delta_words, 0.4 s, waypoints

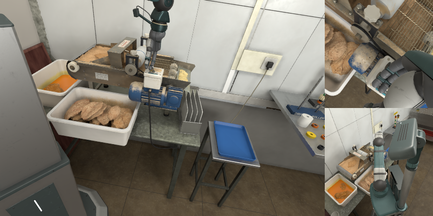R -25 303 687, -18 77 -62, 14 64 76, 30, tips 15 24 124, 21 69 125, 4 70 126. Base. Camera 1465, 7 60 79, 99 -12 0

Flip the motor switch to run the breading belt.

R right 31 up 18 near 9 cw 2 close 1t500500500i500500500m501499499 B500500500
